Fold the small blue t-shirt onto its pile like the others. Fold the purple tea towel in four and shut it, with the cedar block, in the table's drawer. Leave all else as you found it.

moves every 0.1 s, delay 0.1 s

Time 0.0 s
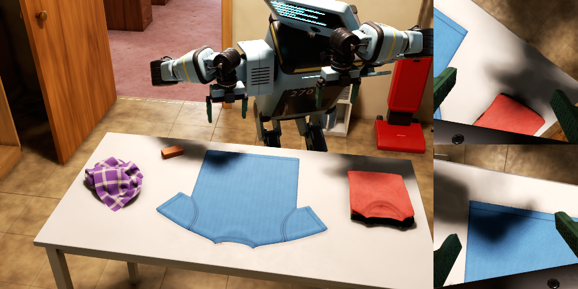C534 R505711607499600500597501523110e449686649 L595690593500600500597500523110e665649624

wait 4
R499500500500501500500
hold
R499500499500502499500
R499500499500502499500
R499500499500502499500
R499500499500503499500
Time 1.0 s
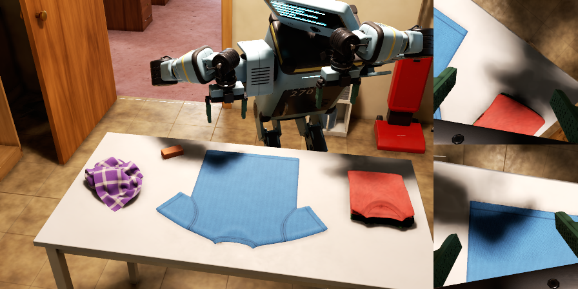C534 R505711607500600500598500520110e449686650 L595690593500600500597500523110e665649624

R498501499500503499500e499503501
R498501499500503499500e499504501
R498501499500503499500e499503501
R498501499500504499500e499503502
R498501499500504499500e498503502
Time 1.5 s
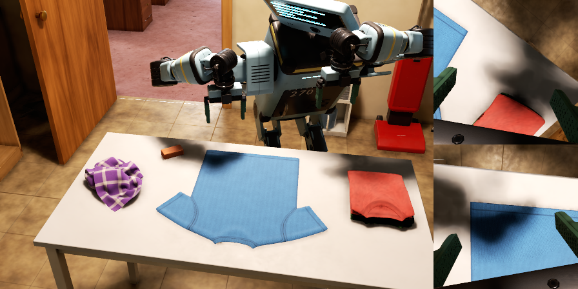C534 R504712606502600500599498515110e448687651 L595690593500600500597500523110e664649624

R498501499500504498500e499504502
R498501498500504498500
R498501498500505498500e500506501 Le501500500
R499502498500505498500
R499502498500505498500
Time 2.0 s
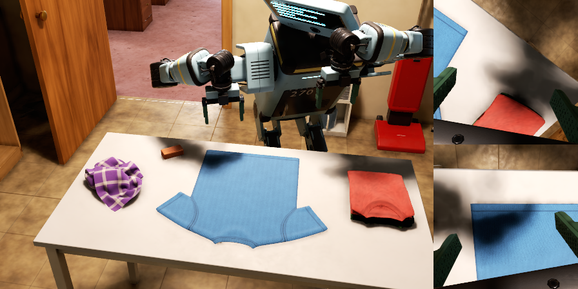C534 R503712606505600500600495507110e448689652 L595690593500600500597500523110e664649624

R499503498501505497500e500508501 Le500500500
R499502497500505497500
R499502497500505497500e501509501
R500503498501505497500
R501503497500505497500e501509500
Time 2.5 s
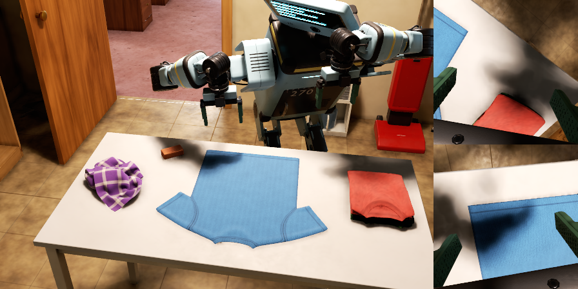C534 R503714604511599500599489497110e448693653 L595690593500600500597500523110e665649624

R502504496501505496500e502511497
R502503495501504496500e501511497
R503504495501504496500e501509498
R504504496501505496500e502509497
R504503495501505496500e502510496
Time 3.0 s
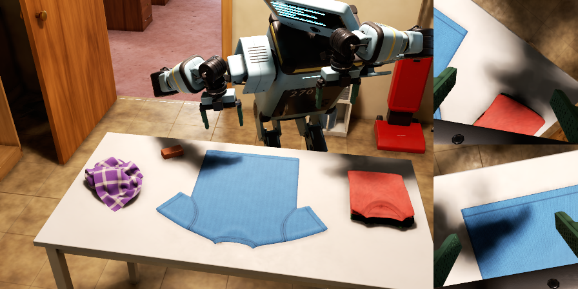C534 R504716602518598501598482488110e449698651 L595690593500600500597500523110e664649624

R505503494501504496500e503512493
R506503494501503496500e503511493
R507503494501503496500e504509492
R508504494501503497500e503509493
R509503493501503497500e504509490
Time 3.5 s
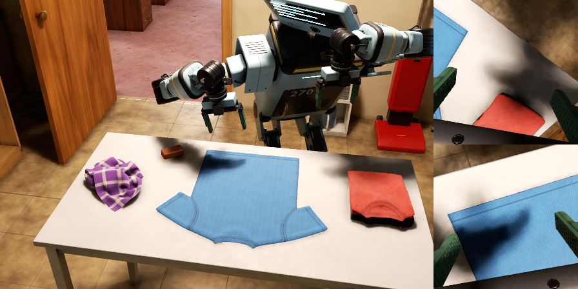C534 R507717599525597501595475481110e450704648 L595690593500600500597500523110e664649624

R510502492501503496500e505509489
R511501492501502496500e505508489
R511501492501501497500e506507487
R512501492501501498500e506506486
R513500492501501498500e507505484
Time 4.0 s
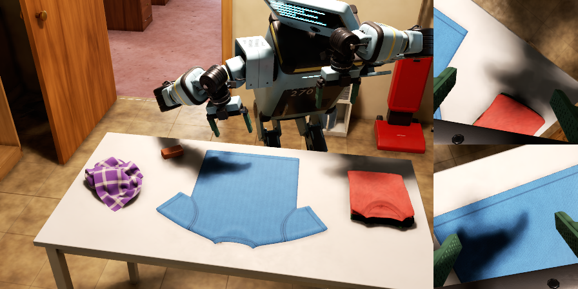C534 R513719595531595502592470476110e453708642 L595690593500600500597500523110e664649624

R513500492501501498500e507504485
R514499492501501498500e507503485
R514498492e507502485
R514498492e508500483
R514497492501500500500e508498483
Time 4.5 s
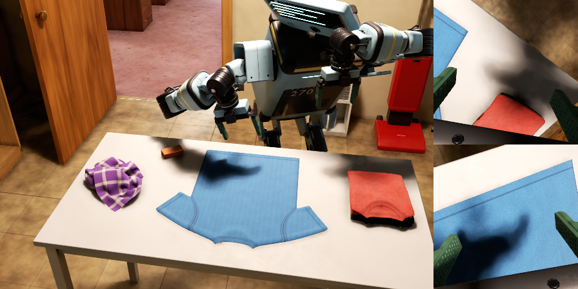C534 R521718590534594504591468474110e457709634 L595690593500600500597500523110e664649624

R514496492e508496483
R514496493500500501500e508494484
R514496493500500502500e507493484
R513494493e507491485
R512494493500501502500e508490485
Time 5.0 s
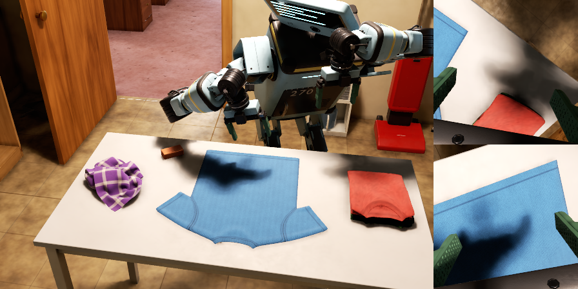C534 R528716586532595505592470474110e461707624 L595690593500600500597500523110e664649624

R512494493499501503500e507489486
R511495494499501503500e506488488
R510494494499501503500e507487488
R509493494499501504500e507486488
R508493495498501504500e507485489
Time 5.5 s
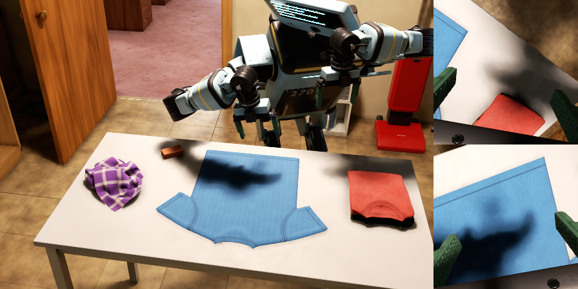C534 R535713583526596503593475473110e465701617 L595690593500600500597500523110e664649624

R507493495498501504500e504485492
R506494495498502504500e506483492
R506493494498502504500e505484493
R505493495498502504500e506484493
R503493495498502505500e505484494
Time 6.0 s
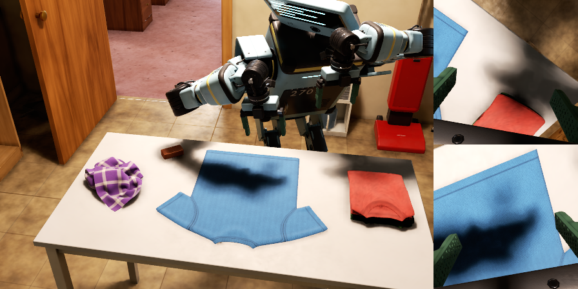C534 R539709580518598499594482472110e468692612 L595690593500600500597500523110e664649624

R502493495498503505500e503484496
R502493496498503504500e503485497
R501494496498503504500e504485497
R500493495497503504500e502485498
R500494496497503504500e503486500
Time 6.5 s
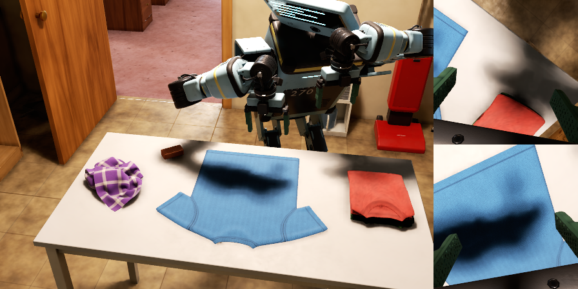C534 R540706577509599495594490467110e471684609 L595690593500600500597500523110e664649624

R499494496498503504500e502486500
R498494496498503504500e503485500
R498494497498503504500e502489500
R498494497498503503500e502488501
R498494497498503503500e501490501
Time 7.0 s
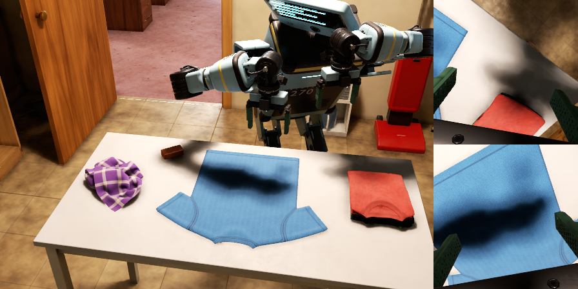C534 R539702575501599490592495462110e472676609 L595690593500600500597500523110e665649624

R498495497498503503500e502489501
R498496498498502502500e501491502
R498496498498502502500e500493502
R497496498499502502500e501493501
R498496498499502502500e501493501
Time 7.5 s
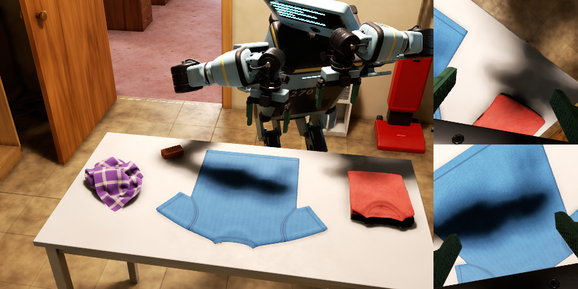C534 R538700573495599486591498458110e473671610 L595690593500600500597500523110e664649624

R498498499e500495502
R498498499499501501500
hold
hold
R500499500
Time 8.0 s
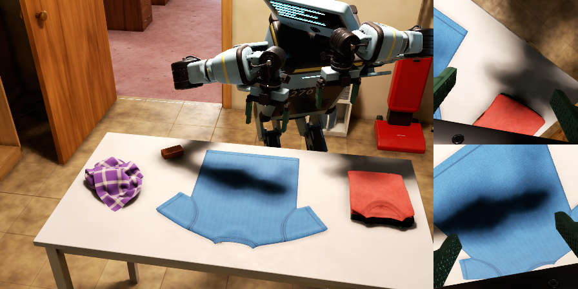C534 R537698573493599485590500455110e473669610 L595690593500600500597500523110e664649624

hold
hold
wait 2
B500497501
B500493503
R499501500500501500500 B499490505
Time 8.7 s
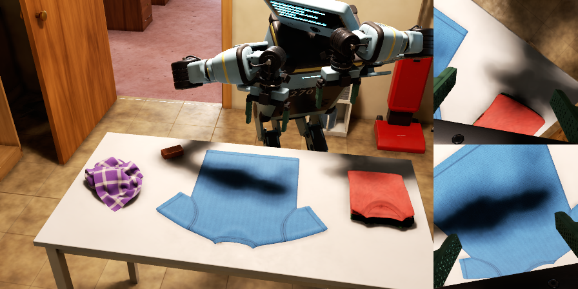C534 R537698572493599485590500456110e473669610 L595690593499600500597500524110e664649624

B499486507
R500500500 B499482509
B498479510
B498476511
B498474513
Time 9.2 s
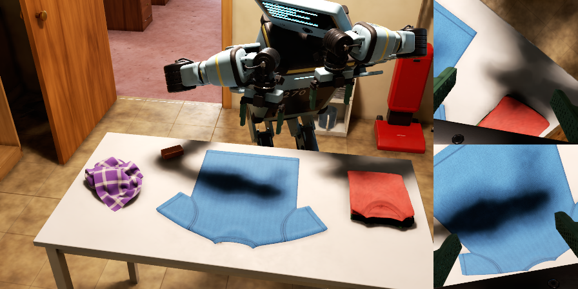C534 R531698569493599485591500458110e467669605 L589690592499600500596500527110e658649624

B498471514
B498468515
B498466516
B498465518
B498464518
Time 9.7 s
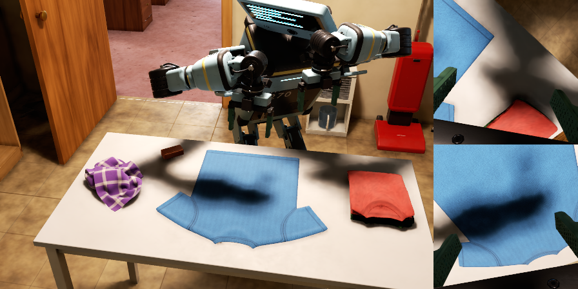C534 R522698563494599484593500463110e456669596 L578690589500600500595500532110e646649626

B498462518
B498461518
B498462518
B498463518
B498463519
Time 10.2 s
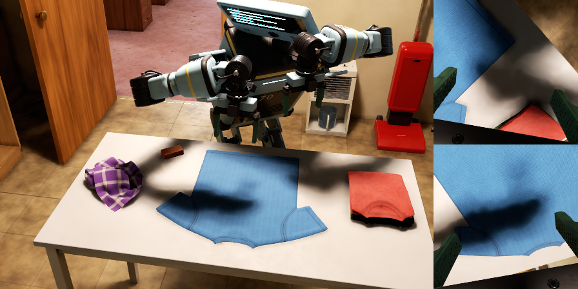C534 R511698555495599484595500470110e444669583 L565690585500600500592500539110e631649626

B498463518
B497464517
B497466516
B498469515
B499471514
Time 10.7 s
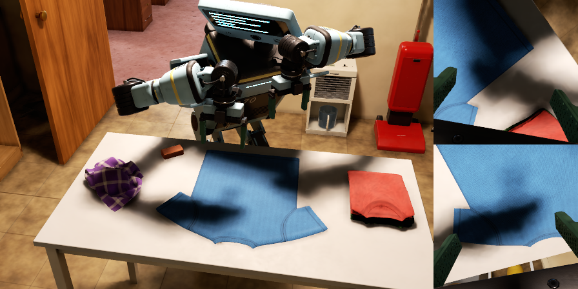C534 R502698547496599483597500476110e432669571 L554690580500600500590500545110e616649626

B499473513
B498476512
B498479510
B499482509
B499486507
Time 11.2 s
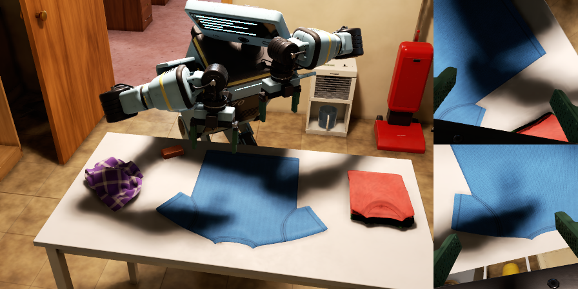C534 R496698541497599483598500480110e425669561 L546690577500600500587500549110e606649625

B499490505
B499493503
hold
hold
hold
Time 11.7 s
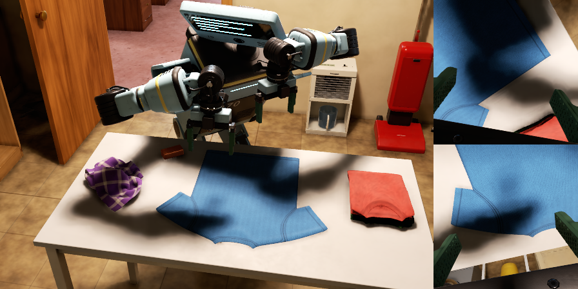C534 R494698539497599483598500482110e422669557 L544690576500600500587500550110e602649624

hold
hold
R513500495499500500495 L504501503499503500495
R528501489499500500486 L510503506499506500486
R540503485499500501500 L515506508498508500500
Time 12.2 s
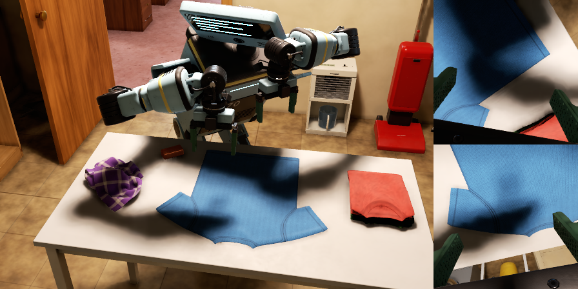C534 R498698538497598482598499482099e424668557 L545690576500600499588501547103e603649625

R546505483498500501491 L516509509497510499491
R547506482 L515511509497511499500
R546508482497500500491e542496491 L515512509498511500491
R544511482e540496494 L514515508498510500500
R542512483497500500492 L513517508497510499491
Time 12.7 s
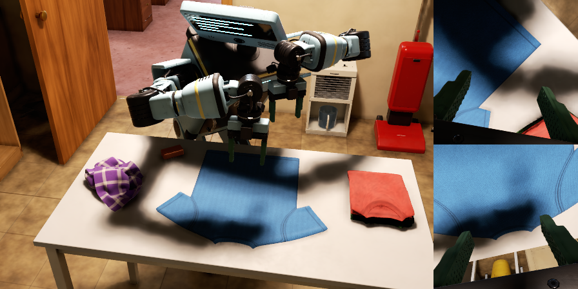C534 R522701529496598479598500482078e447665550 L553696581500600495596502529078e614653629

R540514483 L512518507497511499500
R538515484497499500491 L511519506498511500492
R536517484497499500500 L510521505498511500500
R534519485497500500491 L509523505497511499491e513511506
R532520485497500500500 L507524504497510499500e511509506
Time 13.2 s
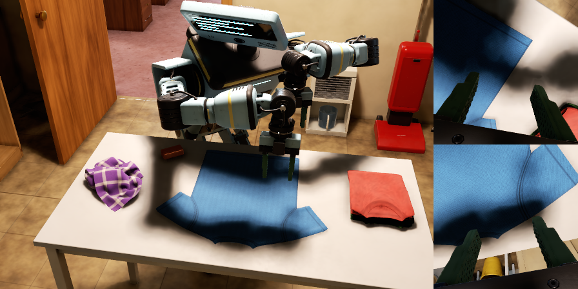C534 R543710520495597475598500482054e468667548 L559707585499599489600502509054e623660632

R531520485497500500491 L506524503497510499491e511512505
R529521485 L505525503498511500500
R528522486498500500493 L504526502498511500493
R526523486497500500500 L502526501497510499500
R525524487 L501527500497508499500
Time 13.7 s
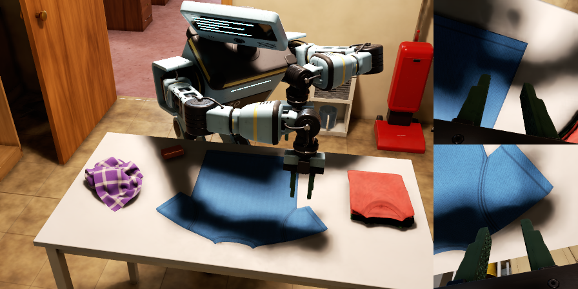C534 R559721513495596472598500482036e486673551 L562721586498599485599501489036e629667635

R522530488498500500500 L500531500499505500500
R519534489e527518509 L500534500
R515531490e523515509 L500530500e501515499
R509522493 L500522500e501509499
R504512497 L500511500
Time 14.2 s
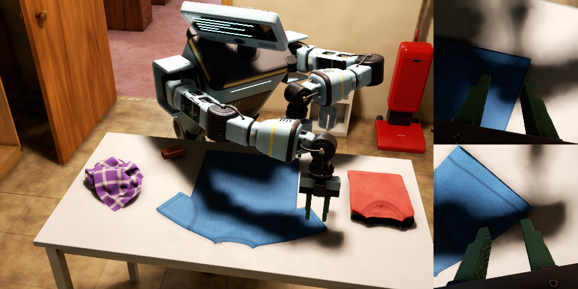C534 R570737507494595470598500482036e502682556 L562737586497599483598500482036e631677634

L500504500
hold
hold
R501506501 L500506500
R502511502 L501511500
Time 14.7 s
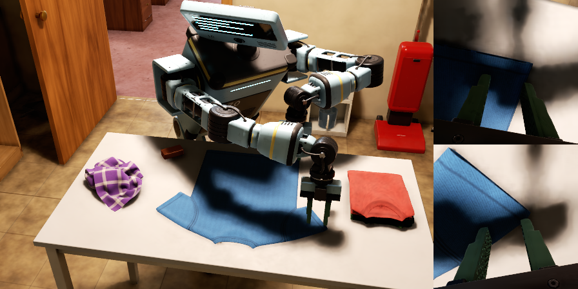C534 R570739507495595469598500482036e503684557 L562739586497599483598500482036e631678633

R501509502 L501509500
hold
hold
hold
hold
R500501499 L500501499
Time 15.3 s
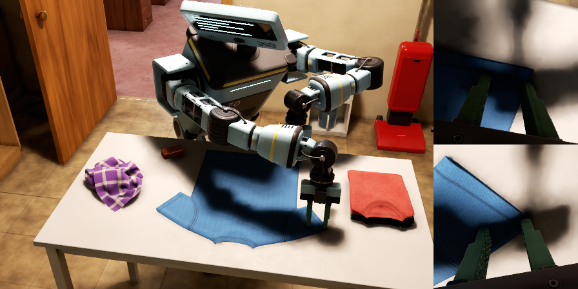C534 R571742507495595469598500482036e503685557 L562742586497599483598500482036e631680633

R500503499 L500502499
R500504499 L499503500
R500503499 L500503500
R500503499 L500503500
R500504499
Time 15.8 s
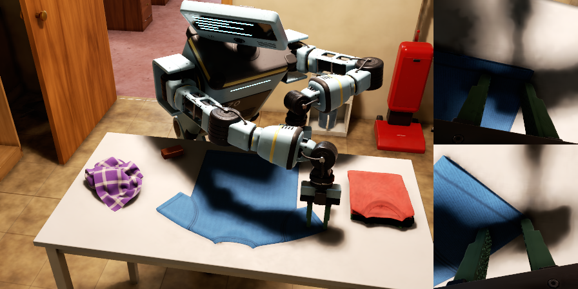C534 R571743507495595469598500482036e503686557 L562743586497598483598500482036e631680633

L500503499500499500500
hold
L500503500500500500500
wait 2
R499504499501500500493 L499503500500500500493
R498504499
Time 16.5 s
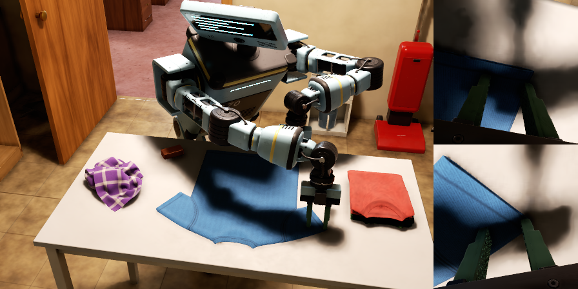C534 R571743507495595469598500482036e504686557 L562743586497598482599500483036e631681633

R498504500500500500490 L498503500500500500492
R498504500 L498503500
R497504500500500500497 L498503500501500499497
R496504500 L497503501
R497504500500500500494 L497504501500500500496
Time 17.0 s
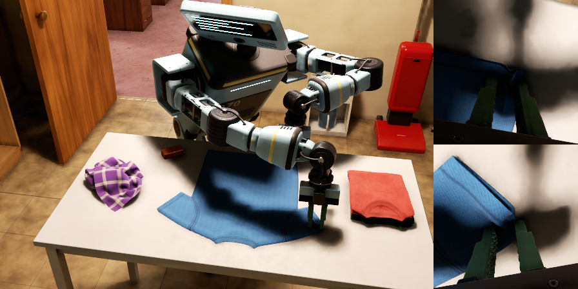C534 R570743507495595469598500482022e502686556 L561743586497598482599500483021e630681632

R497504500 L497503501
R497504500501499500496 L498503501500500500495
R496504500 L497503500
R496504500500500501497 L497503500501500500497
R497504500 L497504501
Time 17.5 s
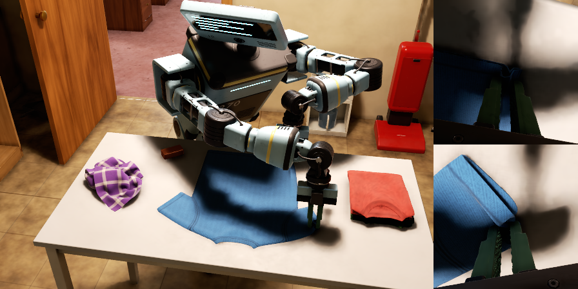C534 R568743507495595470599499483012e500686555 L560743586497598482599500483012e630681632

R497505500500500500497 L498503501500500500497
R496504500501500500500 L497503501
R496504500 L497504501
R496505500 L497503501
L497503501
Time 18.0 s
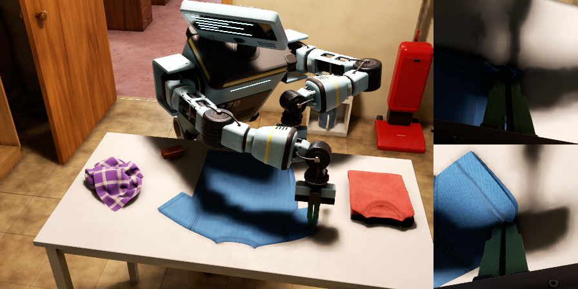C534 R567743508495595469599499483003e498686554 L559743587497598482599500483004e629681631

R498504500 L498504500501500500490
R498504500
hold
L499503500
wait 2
R497496500500501500500 L500501501500501499500
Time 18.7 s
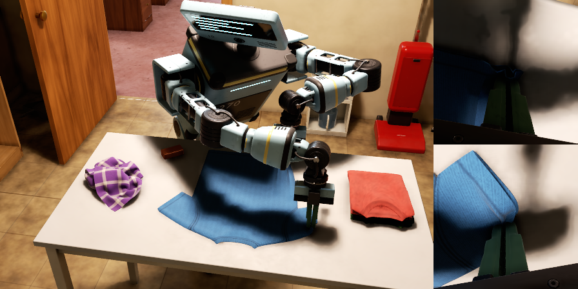C534 R566743508495595469599499483003e497686553 L558743587497598482599500483003e628681630

R495487501500501499500 L500499501
R493477501500500498500 L499496500500500498500
R491472502500500498500 L498493501500500498500
R489472503500500498500 L498492501500500498500
R487474503499500497500 L498493501500501498500
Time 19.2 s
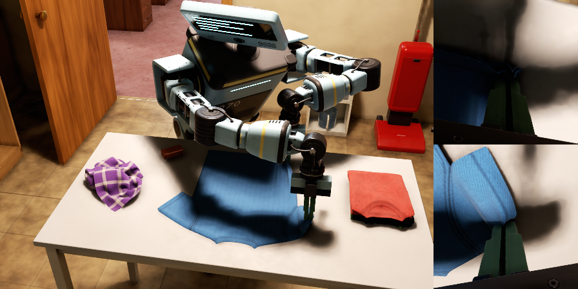C534 R563734508497595469598497482003e492681551 L557741587499598482598498483003e627679630

R484477503499500497500 L496494501500501497500
R482479503500500497500e475487495 L495494501e496496496
R481482504500500497500 L494494501500500498500e493493495
R479483505500500497500 L494494501500500497500
R476485505499500497500 L492494501499500497500
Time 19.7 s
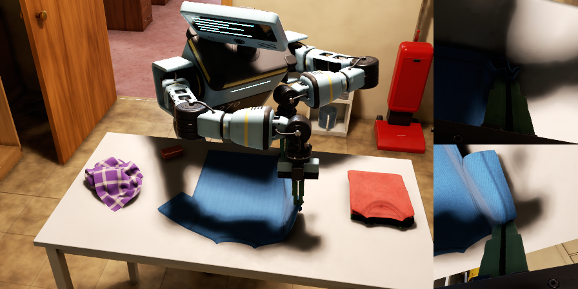C534 R555722510503595468598492483003e478674548 L555737588503598482598494482003e624676628

R474490504500500497500 L491496502499500498500
R473490504500500496500 L491495502499500498500
R472492505499500497500 L491496502500500497500
R476495505499500498500 L491497502
R482497504500500498500 L494498501500500499500
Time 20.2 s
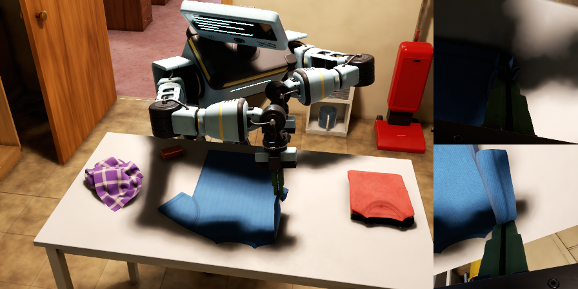C534 R541716512509594467597485483003e460673547 L551735588507598481598489482003e619673624

R491499502 L497499500500500499500
hold
hold
hold
hold
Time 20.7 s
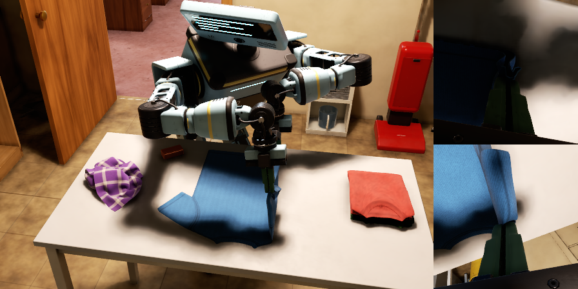C534 R536715513511594467597483483003e454673547 L549734589509598481598488482003e617672623

hold
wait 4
R491501501500500499500 L499499501
R482502503500501497500 L497499501499500498500
R475505504499501496500 L494499501499500497500
R473508505499500495500 L493500502499499497500
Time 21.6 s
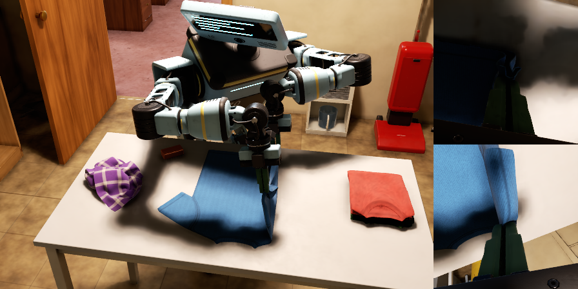C534 R531716514513593467596480482003e449674547 L548734589510598480597486482003e616671622

R473510505499500495500 L493501502499499497500
R474512505499500495500 L494502502500500497500
R476515504499500495500e467507511 L494503501500500497500
R478517503499500495500e469508511 L494504501499500497500
R480519503499500494500 L494504501499500497500
